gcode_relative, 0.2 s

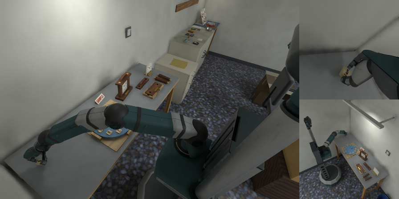R 679 434 45, 1 -2 -100, 81 59 0, 14, tips 15 26 124, 15 66 125, 7 44 64. Base. Camera 70 435 847, 34 -65 -68, -84 -54 9

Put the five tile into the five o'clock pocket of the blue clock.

G91 G1 X-5.8 Y-15.1 Z21.2 A-0.5 B-0.4 C-0.1 S0.1
M100 (middle) 0.0 1.0 -0.6
